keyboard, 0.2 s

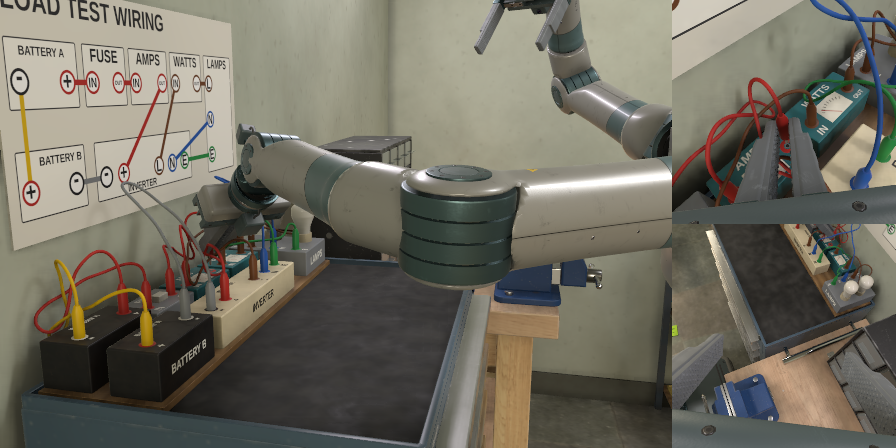R 348 -83 1368, -46 76 -45, -69 0 72, 128. L -203 241 1042, -47 58 67, 82 1 57, 11. Base. Camera 344, 0 20 98, 100 1 0

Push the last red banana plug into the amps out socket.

L> f5 x11
